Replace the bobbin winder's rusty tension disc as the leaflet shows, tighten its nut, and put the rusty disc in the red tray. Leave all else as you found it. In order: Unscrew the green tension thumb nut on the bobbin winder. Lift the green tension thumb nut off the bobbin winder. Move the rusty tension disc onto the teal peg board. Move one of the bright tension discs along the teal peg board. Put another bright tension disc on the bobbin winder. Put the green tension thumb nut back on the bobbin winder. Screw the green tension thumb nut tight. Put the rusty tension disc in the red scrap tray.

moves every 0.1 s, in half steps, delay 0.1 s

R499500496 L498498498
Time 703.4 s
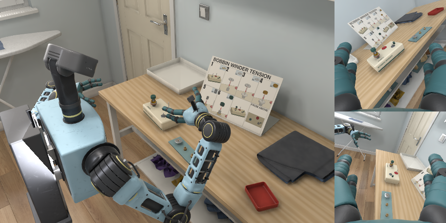C534 R511658503456507589584469544112t519434631i519566631m481566631r481434631e500717430 L407703606599508488486539409112t519566631i519434631m481434631r481566631e347707537

B501503501
B505510504
R498498500 B510519507
B515529510
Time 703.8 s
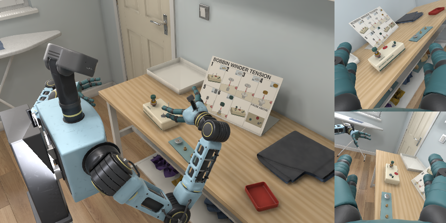C534 R511657505455507589584469545112t519434631i519566631m481566631r481434631e500717432 L405702608599508489486539409112t519566631i519434631m481434631r481566631e346707539

B519538514
B522546517
B525552519
L498500500 B527557520
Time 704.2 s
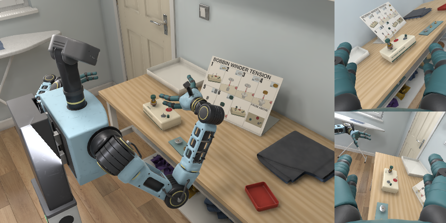C534 R507657530451507587582469549112t519434631i519566631m481566631r481434631e500717453 L397703628599508493490539408112t519566631i519434631m481434631r481566631e342707553

B528560521
B529561522
B529560522
B528558522
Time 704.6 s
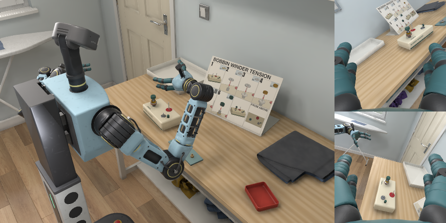C534 R499657565446507584578469554112t519434631i519566631m481566631r481434631e497717486 L383703655600508499496539408112t519566631i519434631m481434631r481566631e333707577

B527555520
B524550518
B521543515
B517535513
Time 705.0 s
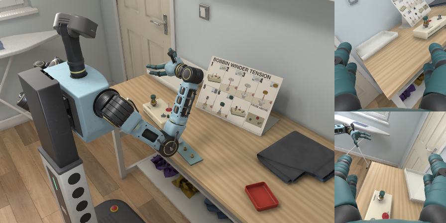C534 R490658595441507580575469558112t519434631i519566631m481566631r481434631e493717517 L369703679600508505502539408112t519566631i519434631m481434631r481566631e323707598

B513526510
B508516506
B503507502
hold
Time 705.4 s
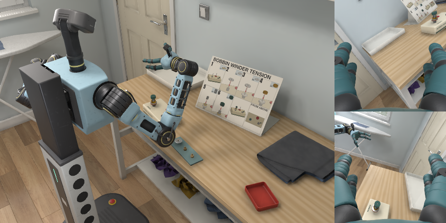C534 R486658608439507579574469560112t519434631i519566631m481566631r481434631e490717533 L363703689599508508504539408112t519566631i519434631m481434631r481566631e318707608

hold
hold
hold
hold
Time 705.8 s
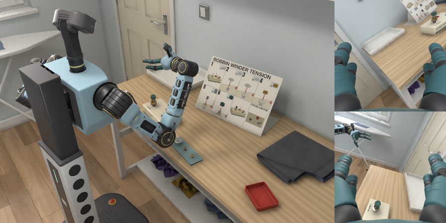C534 R486657607439507579574469560112t519434631i519566631m481566631r481434631e489717533 L363703688599508508504539408112t519566631i519434631m481434631r481566631e318707608

hold
hold
hold
hold
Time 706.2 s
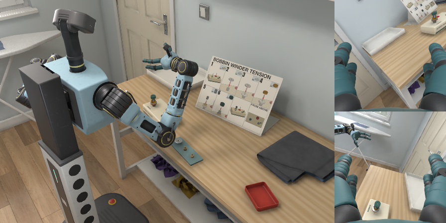C534 R486657607439507579574469560112t519434631i519566631m481566631r481434631e489717533 L363703688599508508504539408112t519566631i519434631m481434631r481566631e318707608

hold
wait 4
Le520522505
Le541542514
Le558556520
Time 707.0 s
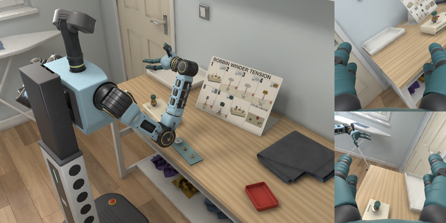C534 R486657607439507579574469560112t519434631i519566631m481566631r481434631e489717533 L363703688599508508504539408112t519566631i519434631m481434631r481566631e319708609

Le565556527
R501502494498500500500t500506500i500494500m500494500r500506500 L505498495502500502500t500494500i500506500m500506500r500494500e563548527
R504512484490500497500t500512500i500488500m500488500r500512500 L518496488515502508500t500488500i500512500m500512500r500488500e537526509
R510528471479502491500t500512500 L537494481532506516500t500488500i500512500m500512500r500488500e513510492
